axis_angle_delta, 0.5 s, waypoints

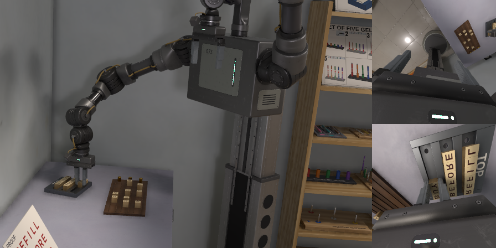R 439 -461 786, -1 2 -100, 60 -80 -2, 21. L 299 105 1378, 0 0 -100, 0 -100 0, 110. Camera 1383 1297 1562, -63 -74 -24, -77 63 8

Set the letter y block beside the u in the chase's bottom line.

right position: -0.1 0.0 -0.2; rotation: -0.76 -0.65 0.03 1.3; gripper: 3.6
left position: 0.0 0.0 0.0; rotation: -0.05 -0.05 1.00 0.1
